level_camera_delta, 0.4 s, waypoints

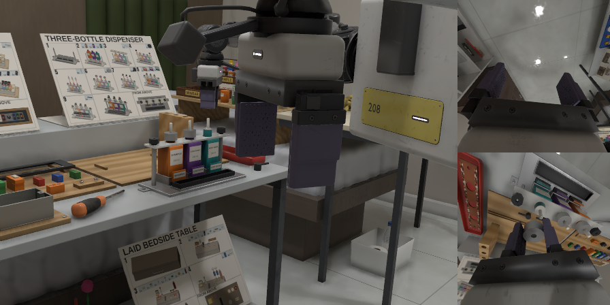R -46 198 1428, 0 100 0, -15 0 -99, 33. L 49 105 444, 0 100 0, -38 0 93, 94. Base. Camera 400, 1 23 97, 100 -4 0

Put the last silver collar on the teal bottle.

R497519485500460500467 L500500500 B500500500
